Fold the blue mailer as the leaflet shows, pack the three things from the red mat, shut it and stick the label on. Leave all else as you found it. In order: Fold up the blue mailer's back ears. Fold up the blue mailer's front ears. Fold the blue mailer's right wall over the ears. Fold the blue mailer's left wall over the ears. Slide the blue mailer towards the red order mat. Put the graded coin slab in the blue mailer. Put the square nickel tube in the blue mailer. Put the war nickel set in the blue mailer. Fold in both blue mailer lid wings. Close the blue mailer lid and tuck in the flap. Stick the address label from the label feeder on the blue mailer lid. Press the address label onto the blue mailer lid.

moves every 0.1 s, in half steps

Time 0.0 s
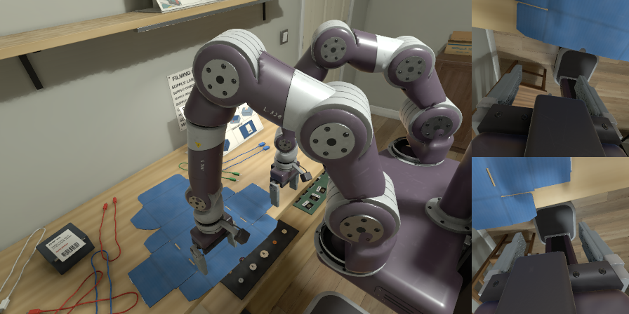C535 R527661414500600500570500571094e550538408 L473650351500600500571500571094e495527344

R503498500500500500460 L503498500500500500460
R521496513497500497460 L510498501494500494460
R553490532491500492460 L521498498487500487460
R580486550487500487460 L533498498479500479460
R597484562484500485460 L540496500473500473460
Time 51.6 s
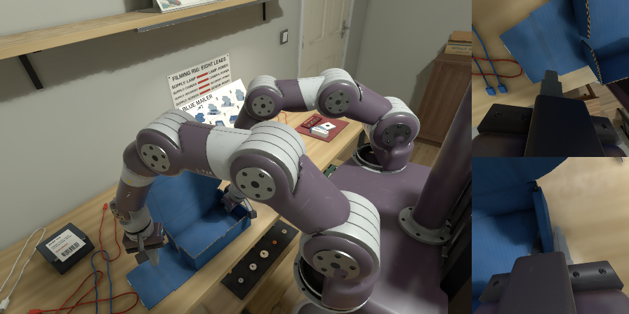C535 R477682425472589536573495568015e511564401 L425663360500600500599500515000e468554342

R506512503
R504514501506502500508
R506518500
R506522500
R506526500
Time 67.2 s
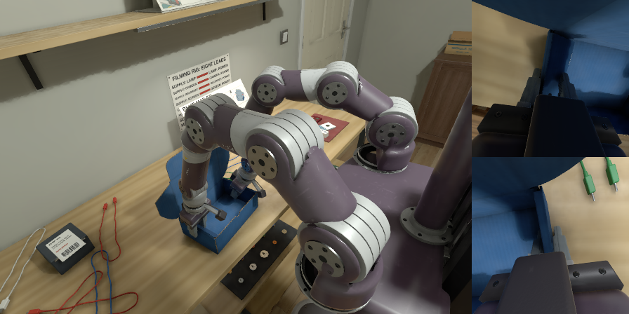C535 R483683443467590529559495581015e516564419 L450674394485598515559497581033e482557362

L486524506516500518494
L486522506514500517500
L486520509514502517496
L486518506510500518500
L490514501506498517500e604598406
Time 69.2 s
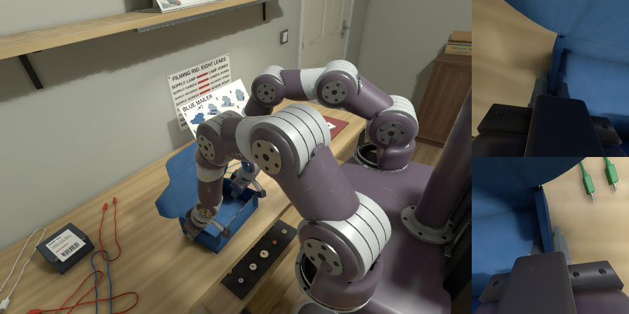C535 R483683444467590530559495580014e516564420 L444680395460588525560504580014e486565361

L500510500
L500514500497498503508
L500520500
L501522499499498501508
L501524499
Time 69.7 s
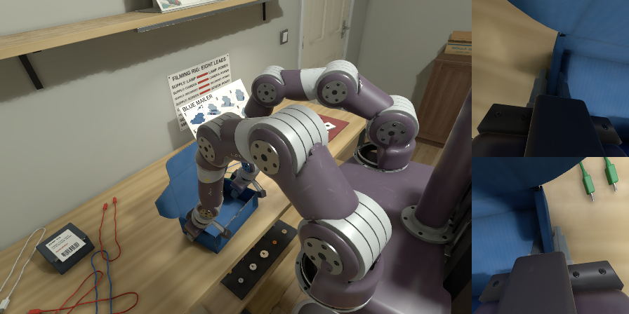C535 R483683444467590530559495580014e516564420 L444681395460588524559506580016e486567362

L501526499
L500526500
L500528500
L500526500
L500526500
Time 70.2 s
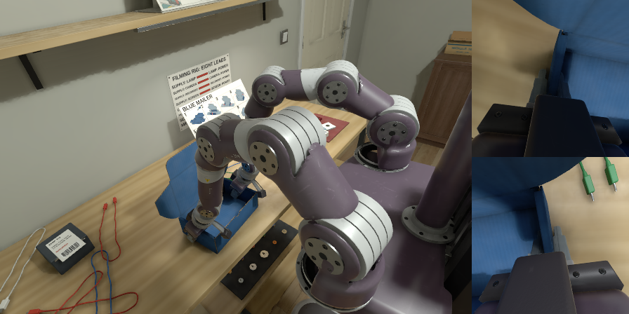C535 R483683444467590530559495581014e516565420 L444683394460589522558506581016e485568363

L499526499499502507500
L497526497496502510510
L497526497494502511503
L496524496494502511500
L496524496496500510500
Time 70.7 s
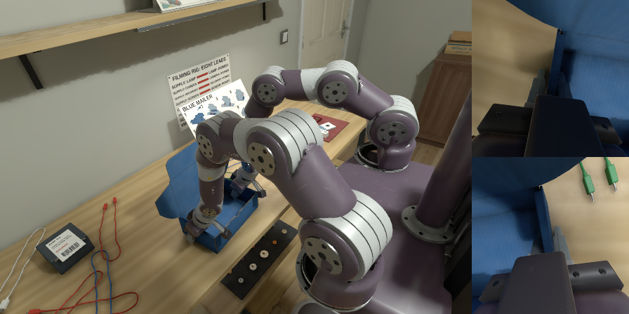C535 R483683444467590530559495581014e516564420 L444683394458589519560511579020e485567365

hold
hold
R499510499507498501500 L499518501506498503480
R500508500503498503500 L501514504508500497500
R500504500500498503500 L501508504508500497500
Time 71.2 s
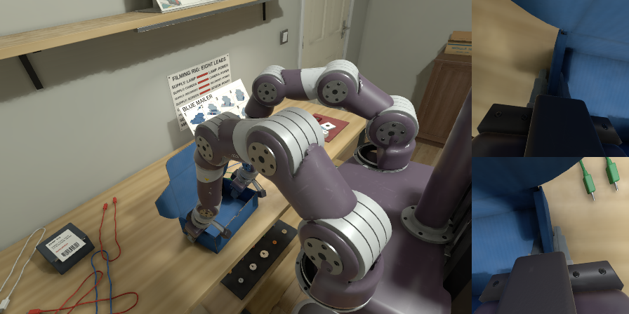C535 R483683443466590528560497580014e517564420 L445683394462590522559505580015e485567363

R501502501500498503500 L501502504507502499500
R501498501 L500498503
R500494500501498501500 L500494500
R500484494 L497484494
R498474487 L497476486
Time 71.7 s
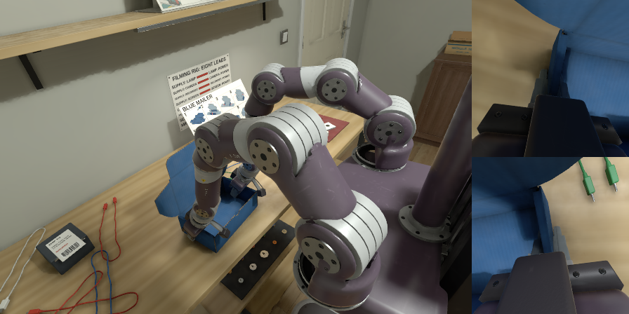C535 R482681443465589528560499580013e517563420 L444681395463589525560502580013e486566360

R496472479 L496474479
R494476477 L496480476
R496486484 L496488484
hold
hold
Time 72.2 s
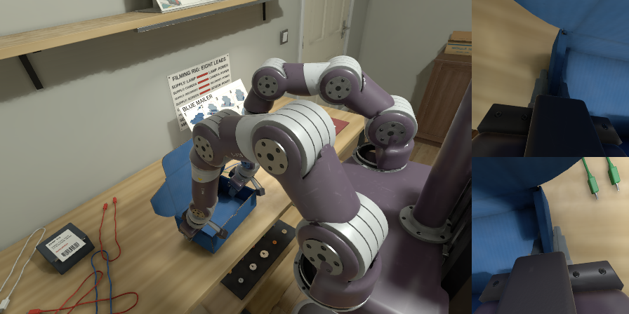C535 R481677440465590528560499580013e517559417 L443677391463589526560502580013e486562356

hold
hold
B500495499
B499487498
B497478496
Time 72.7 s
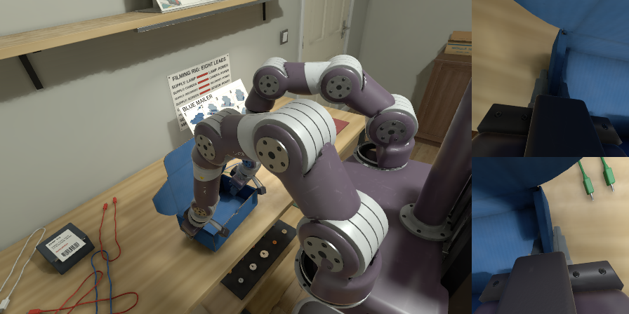C535 R483677442465590528560498580013e519559419 L445677394464589526561502580013e488563359

B496469495
B496460493
B495452492
B494446491
B493440490
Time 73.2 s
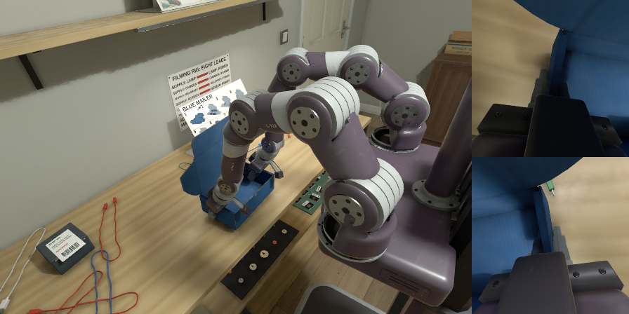C535 R503678464466590529562499578013e536559438 L464677417464589527563502578013e504562378

B492436489
B492433488
B492432488
B492432488
B492432489
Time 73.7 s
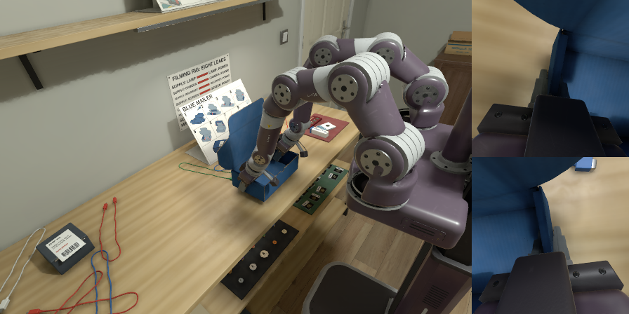C535 R534678494467590530566499575013e565559466 L492677449465589528566502575013e530563408

B492434489
B493438489
B494443490
B494449492
B495456493
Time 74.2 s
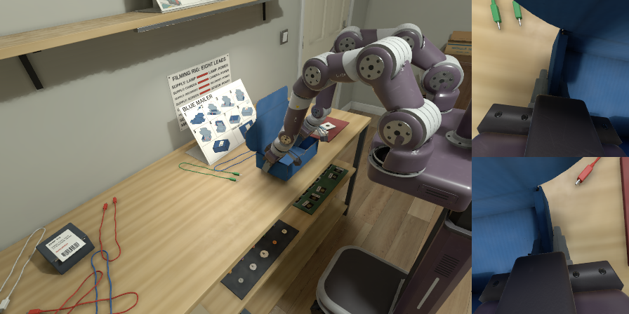C535 R560678519468590531568499573013e592559490 L517677475466589529569502572013e554563433

B496464493
B497473495
B498482497
B499491499
hold
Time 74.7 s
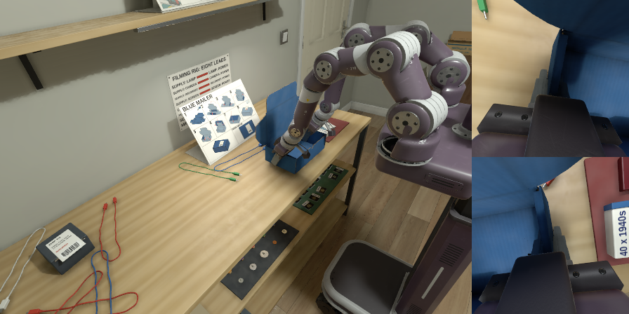C535 R570678527469590532569499572013e603559500 L526677484467589530570502571013e564563444

hold
hold
hold
hold
R501506499 L503508497
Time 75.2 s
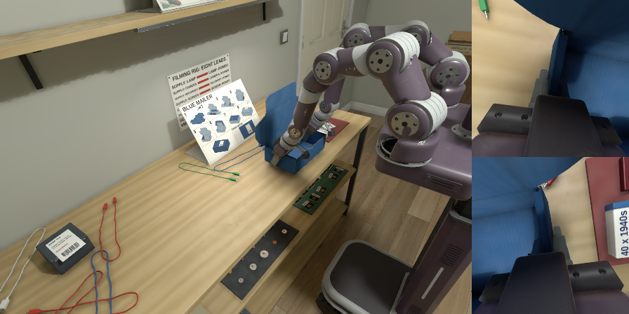C535 R570678527469589532569499572013e603559500 L526677484467589530570502572013e564563444

R501516499 L501518496
R500518497 L500520497
R501516499 L500518497
R503514497 L501514496
R501510499501498499510 L501512496497500503510
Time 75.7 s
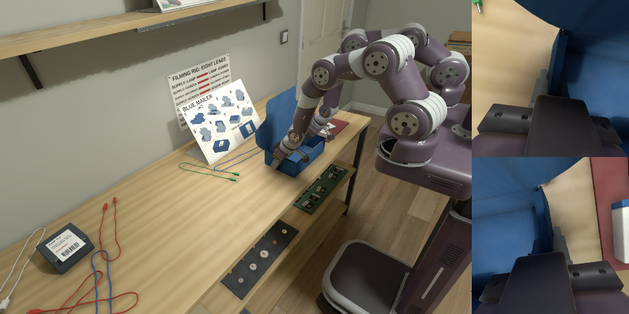C535 R569683527469590532569499572013e602563500 L526682483467589530570502572013e564567444

R500506503508498497507 L500510497496500507507
R499510507514498494500 L497510497494500514510
R501516507513498493503 L497516494492498514500
R503522506510500493500 L500522494492498511500
L501524496
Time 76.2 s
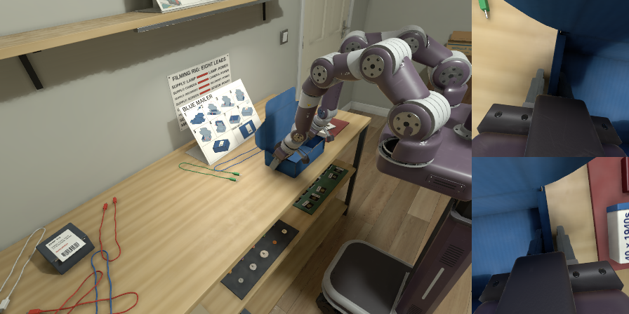C535 R570683528473589537568490573023e599565499 L525682483461588525570511571023e563567449

R500520503503502500513 L503522497499498504513
R497510503501502504500 L504512499503498503500
R496500501500500508500 L507502501506498500500
R500486497494500511500 L510488499510498496500
R504470493489498511500 L514472494510500493500
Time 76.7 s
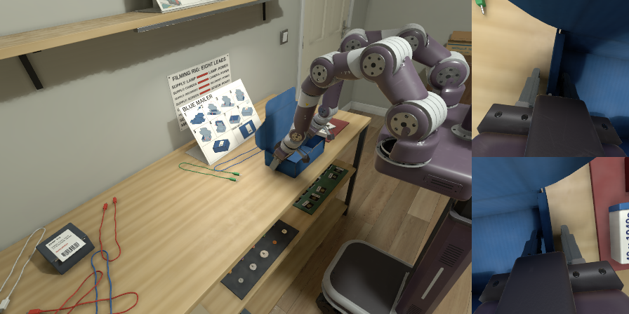C535 R570681527469589533568496574036e601563499 L526681483465590528570505571036e563566447

R511460489485496510500 L517460491510502490500
R515454484483496509500 L517454486508502489500
R525436477486498503500 L521436476503500491500
R534420474491500497500 L525420466496500493500
R535434479491500489500 L521434467489500492500
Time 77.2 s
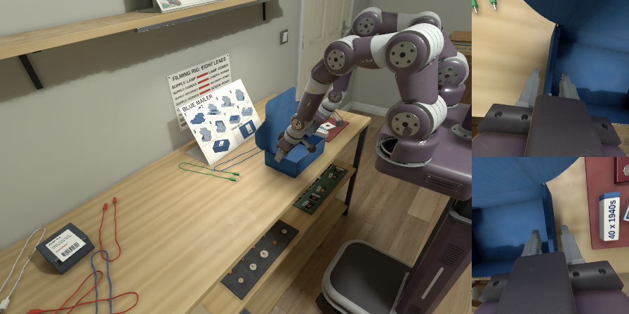C535 R576665522466592521566507575036e610547500 L532665477473591530571498570036e569553435

R530458487490500485500 L513458470484498487500
R524472493490502482500 L507470476483498486500
R518476496490502485500 L506476480484500490500
L504486487e469466531
L504494493e469478531
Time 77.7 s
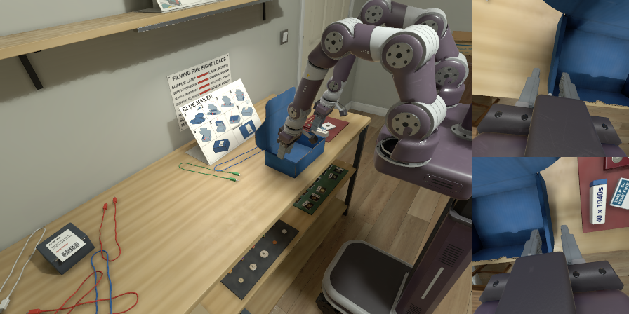C535 R580659520477596515567505574036e614539498 L533659472481596520571499571036e567542436

Le468480533
Le468480533
Le468480533
R501498499 Le468478533
L503498497500498500500
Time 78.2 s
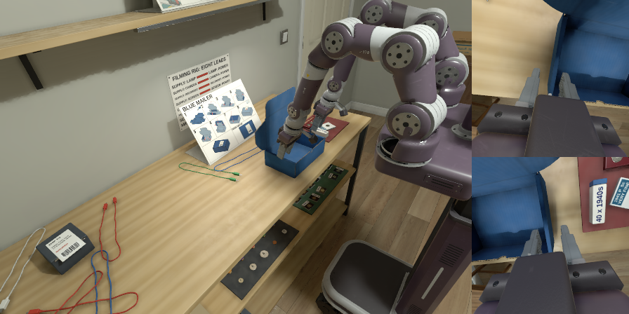C535 R580659520477596515567505574036e614539498 L533659472481596520571499571036e567543436

R507496499499498496540 L501494490496498499534
R514490500496496490540 L503486483491500492500
R520486503494494489529 L504482476489500489500
R521484504494494486500 L501480470486500489500
R523486511494490486500 L493478459486498489500
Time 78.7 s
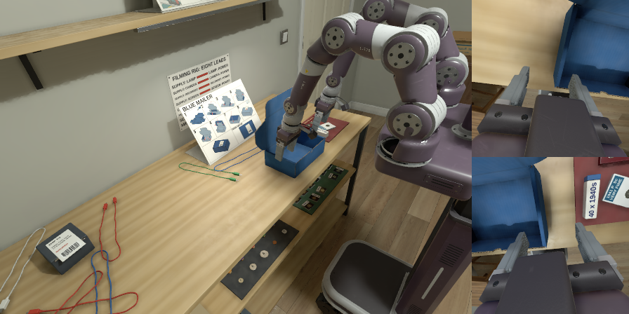C535 R584656521486598510564502577083e615536499 L533655467488599511570500571070e566539435

R527488524497478486500 L480476432486496489500
R527492535500470489500 L470474414486498489500
R524496541501466490500 L467476414487498490500
R523498542501464493500 L470480428489496492500
R523498542503464494500 L477486444490498493500
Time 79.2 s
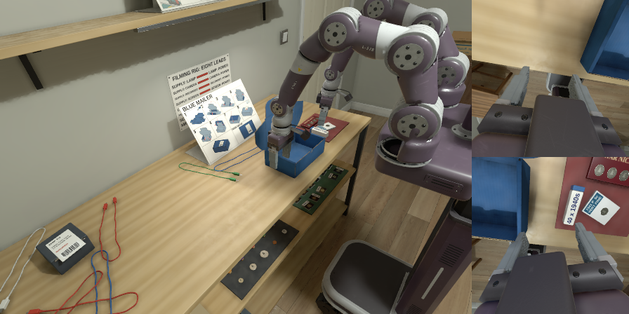C535 R591655531492600506538497592083e619536505 L525649446498600501568501573070e560535425

R524500544501464496500 L486490461493498496500
R524500544500464494500 L494496480
R523498542500464494500 L500498494
R523498542499464496500
R523498542499464496500
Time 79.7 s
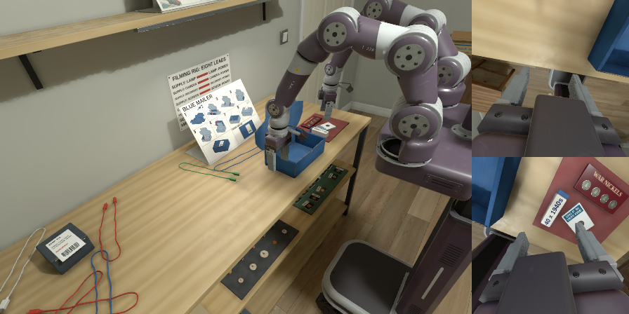C535 R597655543495600502504498600083e623538513 L524649443499600498567502574070e559534423

R524500541500464497500
R524498544500464497500
R524498544500464497500
R523500542501464496500
R523504542501464496500
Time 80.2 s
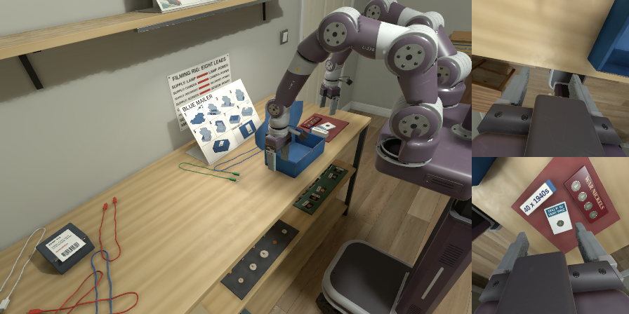C535 R603656555498600500470499595083e627542520 L524649443499600498567502574070e559534423

R520514539501466496500
R516536530501474496500
R513552518500484497500
R507550507
R503538500
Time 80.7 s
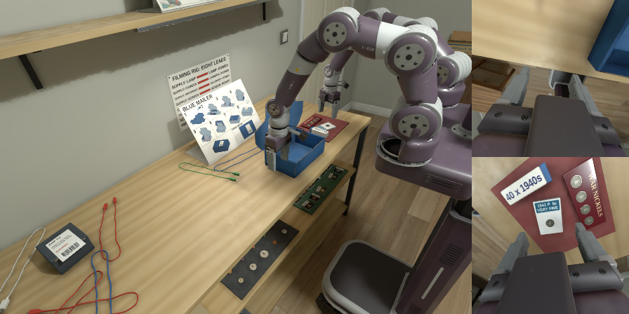C535 R606666561500600499454501589083e628552526 L524649443499600498568502574070e559534423

R501518496
hold
hold
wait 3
R501496499 L503498497
R503496497
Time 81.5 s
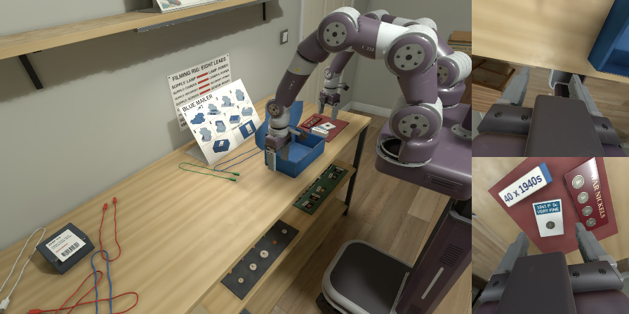C535 R606668561500600500454500589083e627553527 L524649443499600498568502574070e559534423

hold
hold
hold
R503524497500502500497
R503550494500506500500
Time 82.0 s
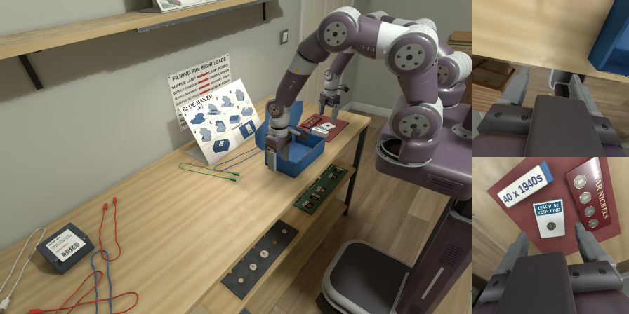C535 R607671561500600499455501589080e627555527 L524649443499600498568502574070e559534423

R501562496
R500558497
R503542497
R503524497
R501512499
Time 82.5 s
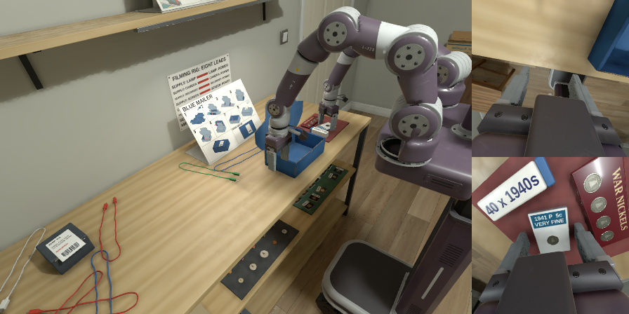C535 R607683560500600500456500590080e625566530 L524649443499600498568502574070e559534423

R501506499501500501469
hold
hold
hold
R501496499
R501486499
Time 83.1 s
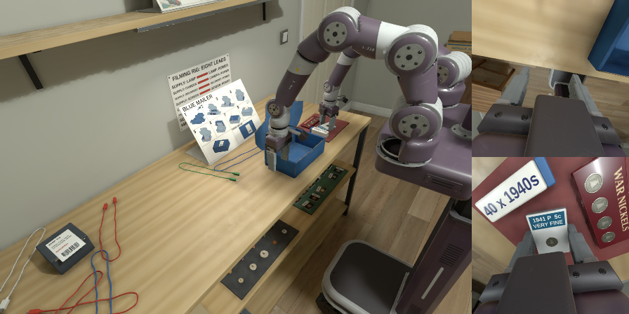C535 R607683560500600500456500590058e625566530 L524649443499600498568502574070e559534423

R501472499
R500450497
R500428497500502500500
R497410494500506500500
R494402486499512499500
